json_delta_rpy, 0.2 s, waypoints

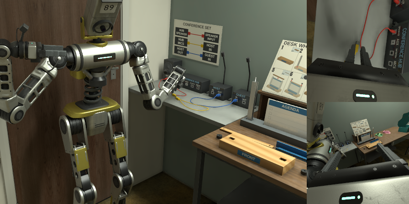R 265 -276 454, 30 95 -7, 95 -30 4, 110. L -53 596 47, -54 31 -78, -1 93 37, 16. Base. Camera 1496 -778 737, -74 58 -35, 61 80 3

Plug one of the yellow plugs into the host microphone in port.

{"left": {"position": {"x": -1.1, "y": -0.2, "z": -6.5}}}
